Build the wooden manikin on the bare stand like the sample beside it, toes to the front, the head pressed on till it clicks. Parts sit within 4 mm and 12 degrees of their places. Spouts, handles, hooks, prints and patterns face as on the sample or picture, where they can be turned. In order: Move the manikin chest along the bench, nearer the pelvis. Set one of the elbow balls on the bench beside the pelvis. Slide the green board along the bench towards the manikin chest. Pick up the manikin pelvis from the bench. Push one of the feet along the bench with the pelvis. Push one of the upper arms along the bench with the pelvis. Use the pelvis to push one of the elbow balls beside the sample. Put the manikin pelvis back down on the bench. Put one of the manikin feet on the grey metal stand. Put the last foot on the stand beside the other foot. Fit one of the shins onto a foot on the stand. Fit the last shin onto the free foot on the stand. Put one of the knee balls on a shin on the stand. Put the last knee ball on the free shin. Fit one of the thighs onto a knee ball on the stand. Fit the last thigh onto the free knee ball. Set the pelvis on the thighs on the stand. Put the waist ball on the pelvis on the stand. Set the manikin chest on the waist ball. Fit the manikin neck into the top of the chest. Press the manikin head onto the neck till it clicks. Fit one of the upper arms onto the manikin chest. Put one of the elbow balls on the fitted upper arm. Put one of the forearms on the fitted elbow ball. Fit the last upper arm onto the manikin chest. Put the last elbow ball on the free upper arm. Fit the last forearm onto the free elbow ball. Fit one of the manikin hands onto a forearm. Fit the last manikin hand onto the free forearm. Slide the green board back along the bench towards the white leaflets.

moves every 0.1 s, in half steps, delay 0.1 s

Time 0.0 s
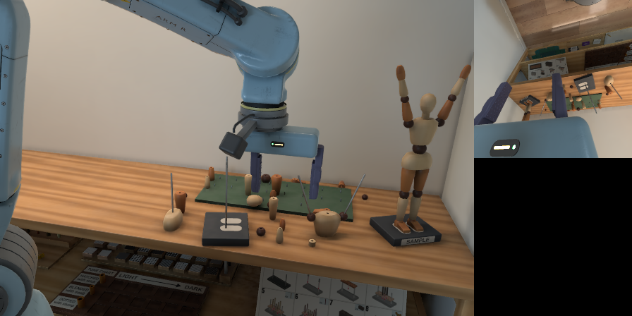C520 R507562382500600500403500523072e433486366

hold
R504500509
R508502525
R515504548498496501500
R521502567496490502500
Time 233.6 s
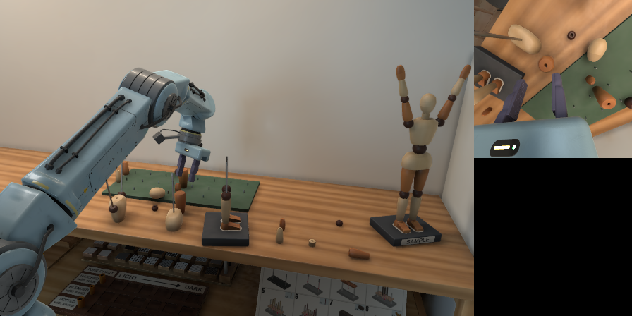C520 R459610507476594475428500569044e455541443

R498522501
R502514499
R502508499
R500504500
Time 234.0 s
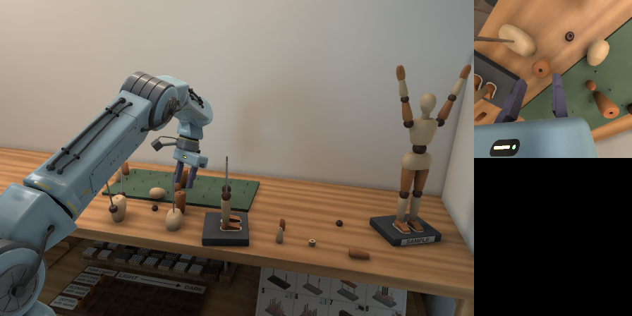C520 R458614507476594475428500569044e455543444

hold
hold
hold
R496510495
R494524490
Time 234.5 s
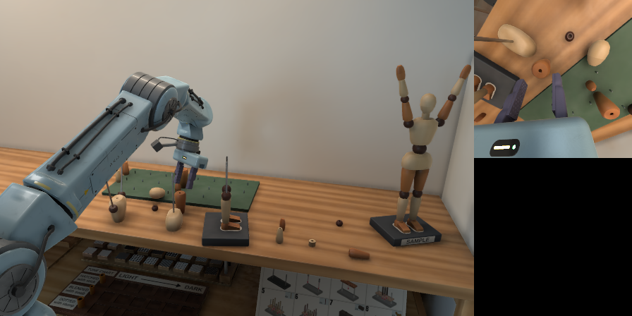C520 R458615507476594475428500569044e455543444

R493536488
R493542488
R496536491
R499526492
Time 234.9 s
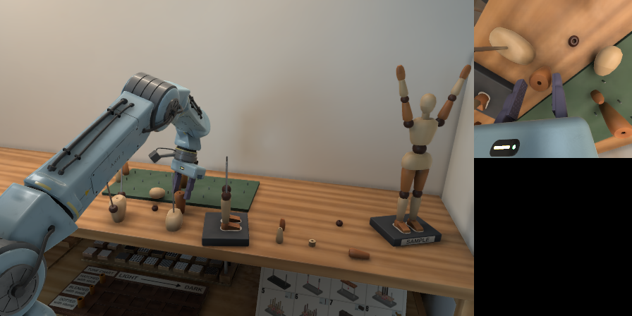C520 R456623505476594475428500569044e456544444

R502514495
R503508497
hold
hold
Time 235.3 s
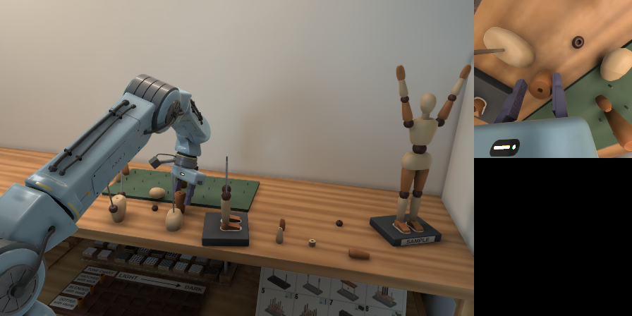C520 R457626504476594475428500569044e457544444

hold
hold
R500500500502500499481
hold
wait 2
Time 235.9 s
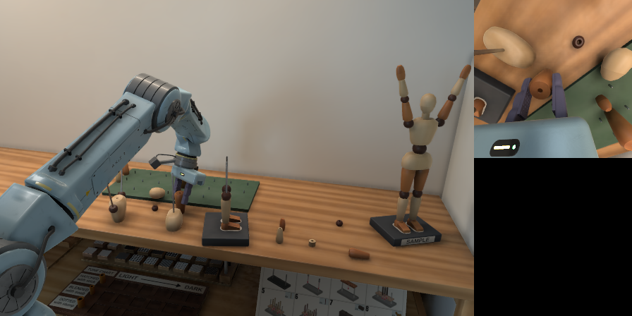C520 R457626504476594476428500569031e457544444

hold
hold
R500498500500500500493
R500486500
R502468499500500500504
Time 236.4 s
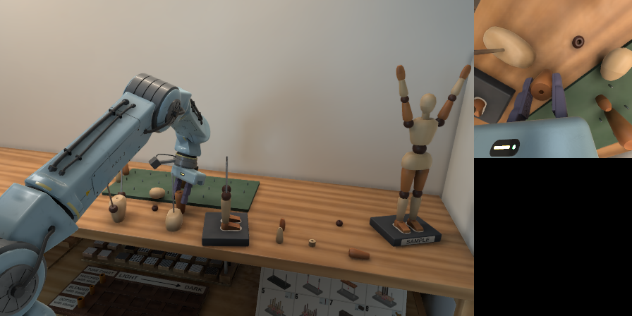C520 R457625504476594476428500569029e457544444

R510442494
R521420489
R534406482
R544400475
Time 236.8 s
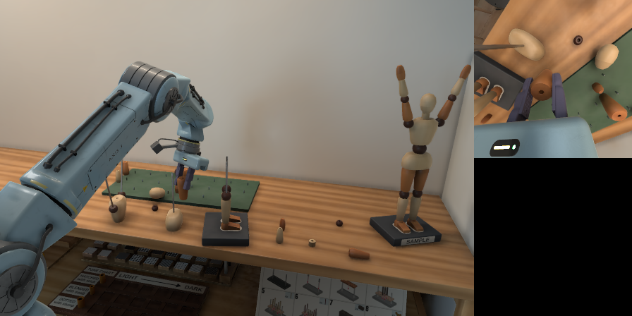C520 R460612502477594476428500569029e456538441

R552400470
R556402468498502501500
R559406469
R561408469
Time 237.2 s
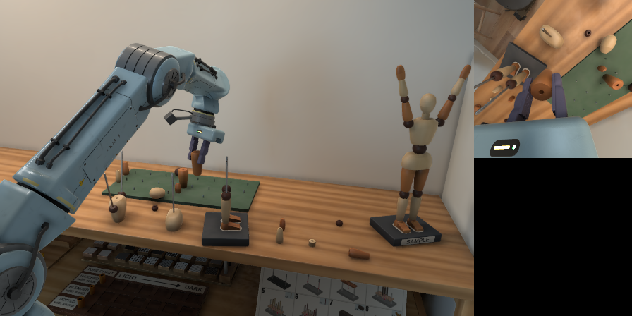C520 R471590496476594476428500570029e458529433

R565412464
R567416464
R562432466
R555452471
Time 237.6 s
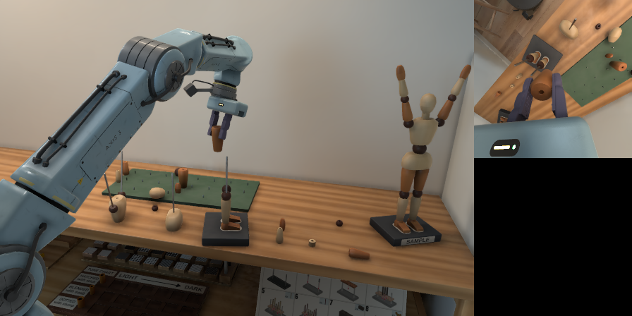C520 R485571488476594476429500570029e461525428

R542484476
R528514484
R512526493500500500500e515502489
R504524498
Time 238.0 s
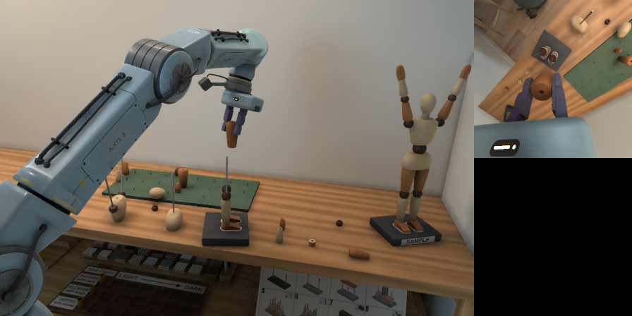C520 R493569484476594476428500570029e465526426

R500516500
R499510503
hold
hold
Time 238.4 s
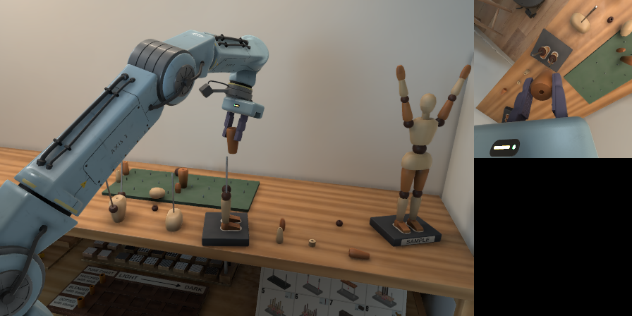C520 R493573484476594476429500570029e466526425

hold
R491500495502500499500
R484500492504500498500
R484500492504500498500
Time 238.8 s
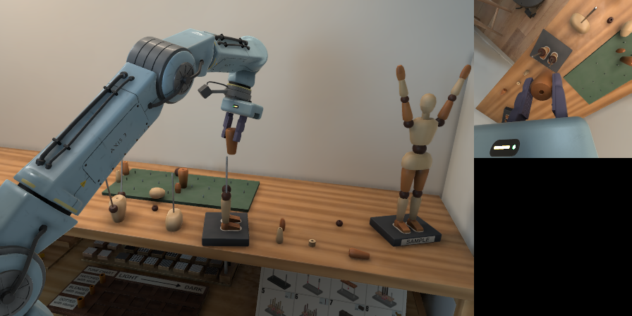C520 R492573483476594477428499570029e466525425

R488502496
R493504499502500499500
R497504499
R499506498
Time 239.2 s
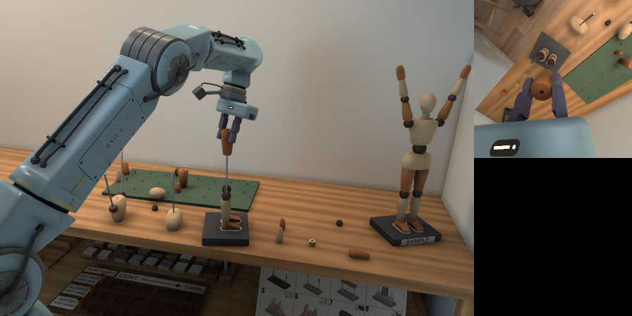C520 R490573482477595478429499570029e464521422

R500510500
R500510500
R500512500
hold
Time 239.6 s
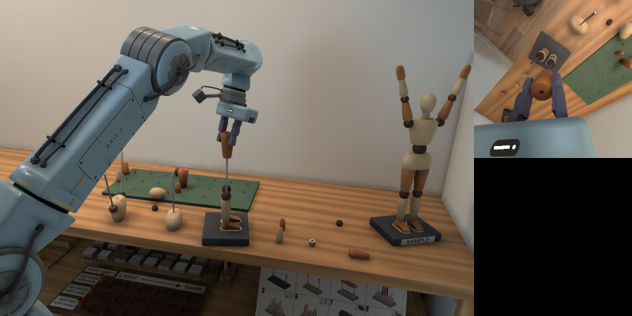C520 R490575482477595478429499570029e465521421

hold
hold
R500512500
R500526500
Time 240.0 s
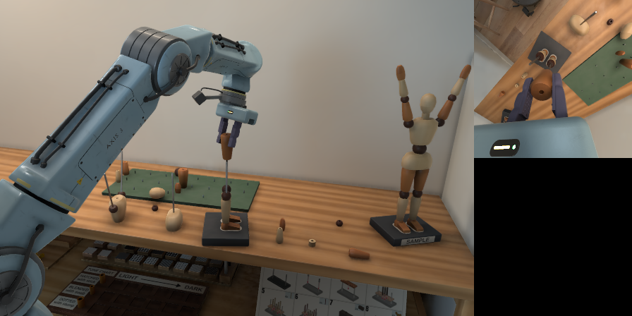C520 R490576482477595478429499570029e465521421

R500546500
R500560500
R500560500
R500550500
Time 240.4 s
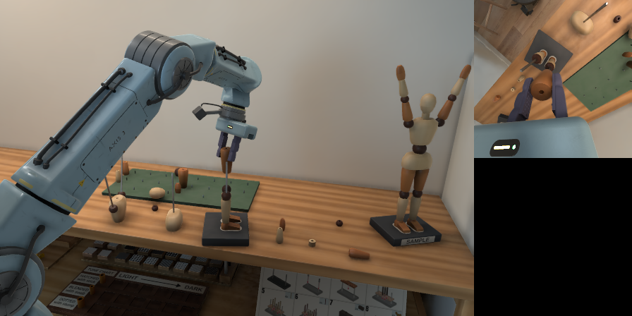C520 R489587482477595478428499570029e466523422

R500534500
R500522500
R500512500
R500510500
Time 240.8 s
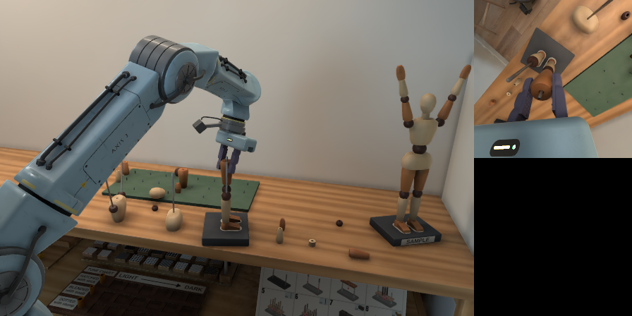C520 R489594482477595478429499570029e467525423

hold
hold
hold
R500500500500500500514
hold
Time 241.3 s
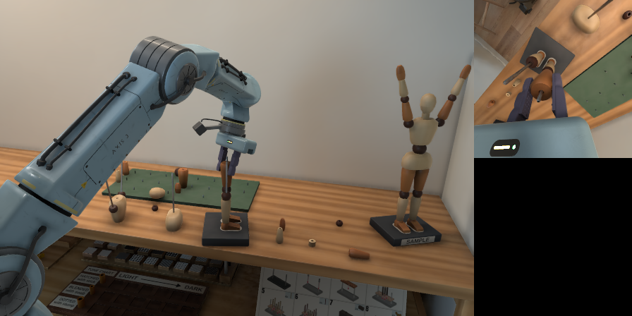C520 R489595482477595478429499570029e468525423

hold
hold
hold
hold
R500492500
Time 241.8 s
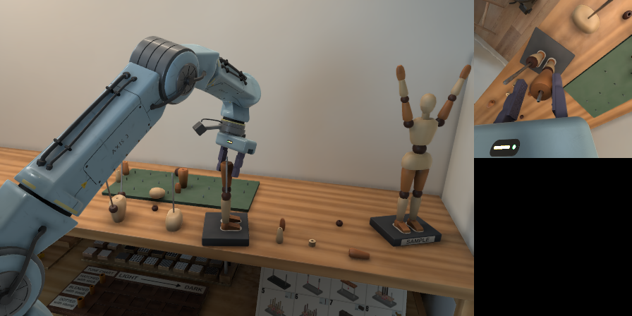C520 R489595482477595478429499570043e468525423

R497478503
R492462506
R482454508500504500500
R465458514499512503500
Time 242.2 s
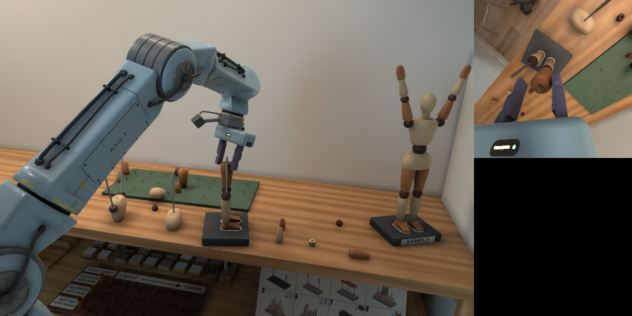C520 R488589483477595479429499570043e466524423

R443472525499524503500
R432488535497540503500e479490507
R432498541497552503500e482496509
R439506547498558505500
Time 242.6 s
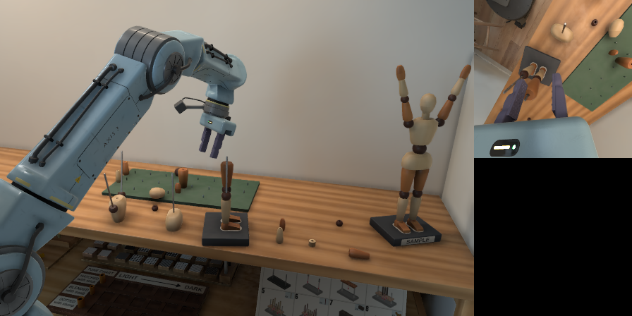C520 R476584489471594483447499585043e462521424

R443510551498560505500
R451514555498560505500
R458518561500560506500
R465522566500562506500
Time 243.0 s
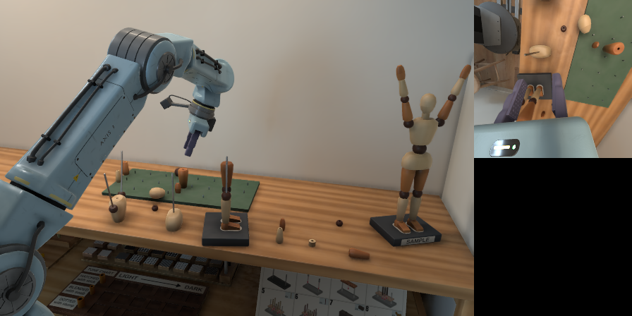C520 R464586500462593496489499599043e457522427

R472524568500564506500
R480528573500566506500
R488528576502566506500
R495532578504566505500
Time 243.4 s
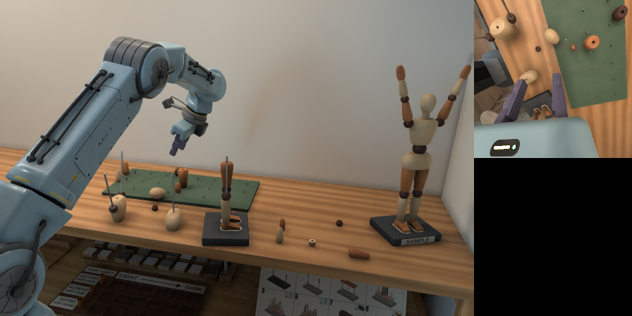C520 R459591516461591515536500593043e453525433

R503534576504566505500
R512538575504562505500
R519544577503558503500
R520550565504544500500
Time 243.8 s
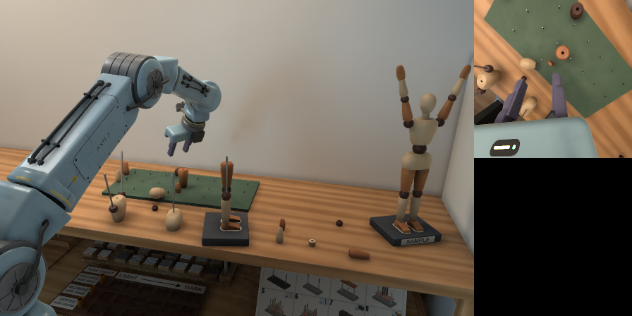C520 R460599532469589534575501566043e449532440

R518550549504526500500
R516544528503512501500
R509534511
R503522501
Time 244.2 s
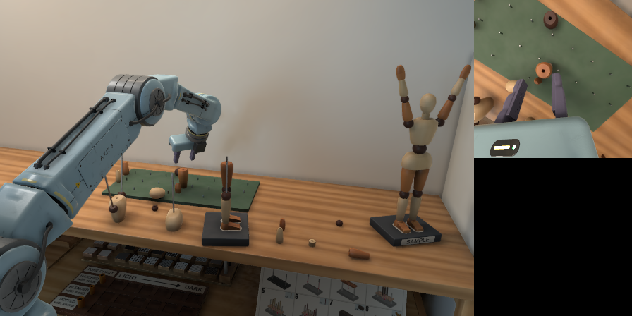C520 R463609541474588540586501552043e448543447

R500514500
R500510500
hold
hold
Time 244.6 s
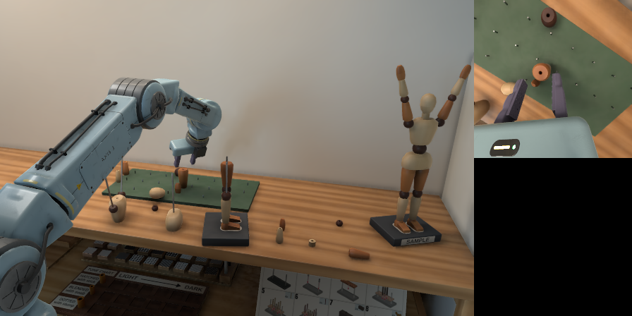C520 R463612541475588540585501552043e449545448

hold
R497510503
R493524509
R489538511
R489542511
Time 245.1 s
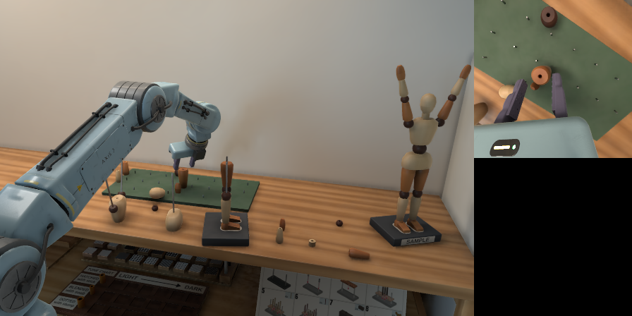C520 R462615543475588540585501552043e448547449

R492536506
R493524503
R495512498
R495508498
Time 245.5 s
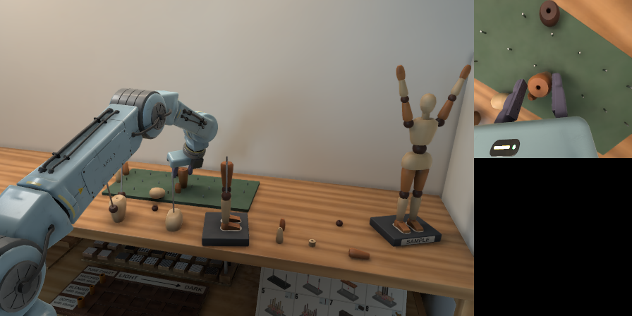C520 R460622544475588540585501552043e448551451

hold
hold
hold
R500500500499500498481
hold
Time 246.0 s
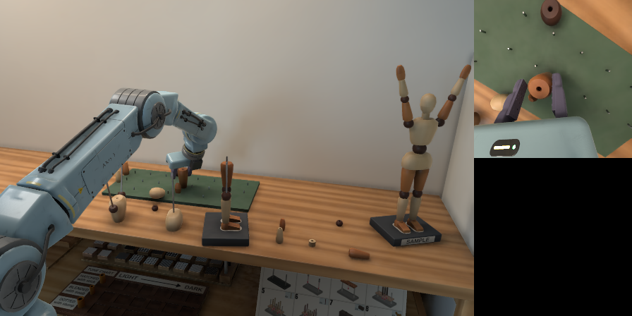C520 R460623543475588540585501552043e448551451

R500500500500500500500
hold
hold
hold
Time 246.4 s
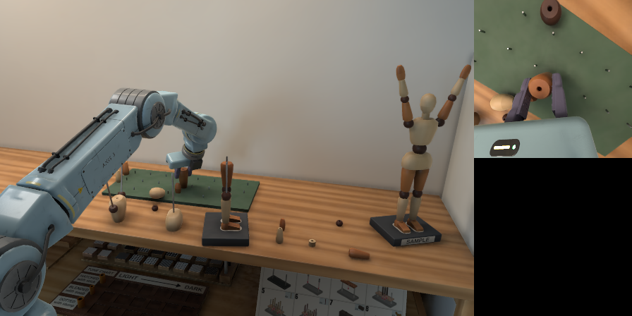C520 R460623543475588540585501552032e448551451

R500492500
R500478500500500500490
R502458495
R507438484500502500500e504454479
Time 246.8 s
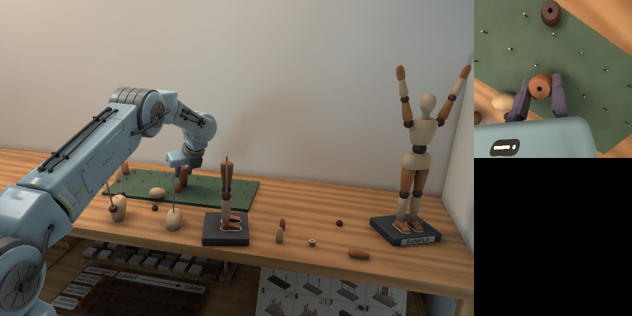C520 R460621543475588540585500552031e447550450

R515420468500504500500
R525412451500506500500
R531418438500506500500
R534422430500508500500
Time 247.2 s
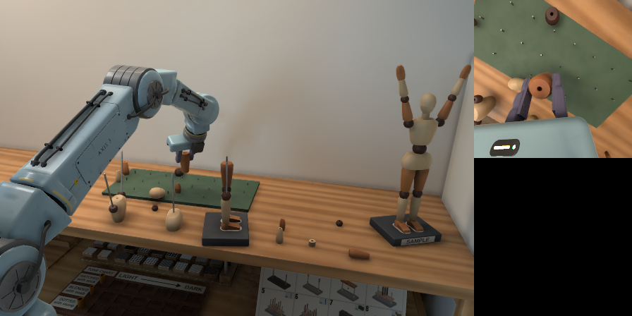C520 R463605537476588541587500550031e448536443

R537426426498510501500
R536430425498510501500
R539434421500510500500
R540436419500510500500
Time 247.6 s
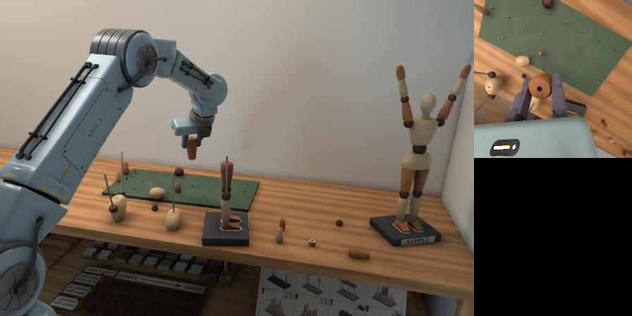C520 R470589521479588542590500544031e449519430

R541440416498510501500
R541444416498510501500
R543444415500510500500
R542448413500510500500
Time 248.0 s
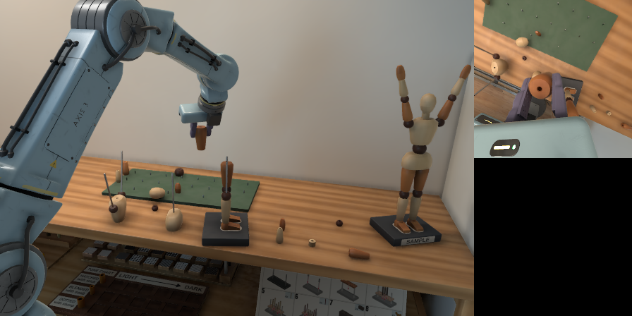C520 R479576503482588544593500537031e448506415

R543454411498510501500
R544460408498510501500
R542474413500508500500
R539490421
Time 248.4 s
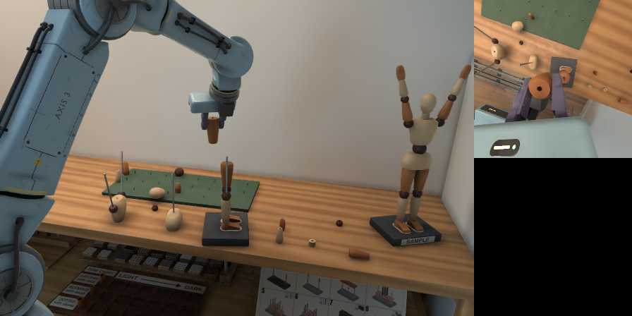C520 R488566483486588545595500530031e446498401

R529512440500502500500
R518532465498502501500
R509536481
R504530494
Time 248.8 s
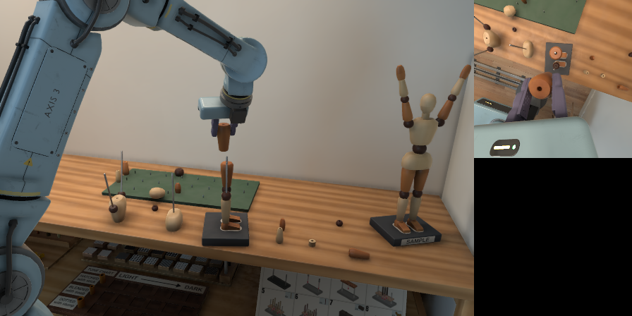C520 R495567470487588545596500528031e447495394

R502520499
R500514500
R500508500
hold
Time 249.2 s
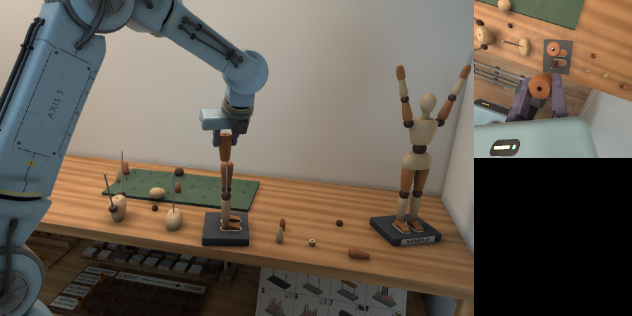C520 R495572469487588545596500527031e448496395

hold
hold
R503500512
R505500522e513510510
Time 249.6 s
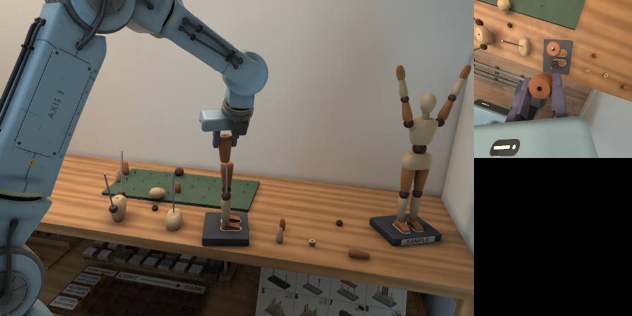C520 R495573470487588545596500527031e448496395

R505502522498500501500
R505502513
R503502507
R502506504
